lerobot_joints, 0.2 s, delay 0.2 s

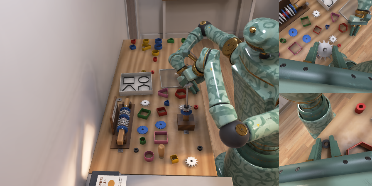R joints 57 90 -63 126 -83 88 -126, 298 -288 16, -39 59 -71, 83 55 0, 22. L joints 109 16 -60 112 122 -104 -122, 448 -63 263, 17 -54 -83, -95 -32 1, 37. Torso joints 178. Base. Camera 818 816 937, -13 -78 -61, -97 22 -6
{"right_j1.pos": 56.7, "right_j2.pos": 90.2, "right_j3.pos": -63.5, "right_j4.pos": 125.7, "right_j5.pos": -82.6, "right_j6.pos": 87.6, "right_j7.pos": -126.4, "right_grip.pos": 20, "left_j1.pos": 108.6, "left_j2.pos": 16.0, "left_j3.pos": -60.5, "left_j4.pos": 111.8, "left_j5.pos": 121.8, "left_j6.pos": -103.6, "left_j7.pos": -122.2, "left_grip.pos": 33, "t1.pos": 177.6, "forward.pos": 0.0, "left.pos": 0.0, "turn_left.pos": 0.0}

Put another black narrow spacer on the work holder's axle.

{"right_j1.pos": 56.7, "right_j2.pos": 90.3, "right_j3.pos": -63.5, "right_j4.pos": 126.0, "right_j5.pos": -82.5, "right_j6.pos": 87.1, "right_j7.pos": -126.2, "right_grip.pos": 0, "left_j1.pos": 99.1, "left_j2.pos": 18.8, "left_j3.pos": -56.8, "left_j4.pos": 119.5, "left_j5.pos": 111.6, "left_j6.pos": -99.7, "left_j7.pos": -123.6, "left_grip.pos": 29, "t1.pos": 176.8, "forward.pos": 0.1, "left.pos": 0.0, "turn_left.pos": 0.0}
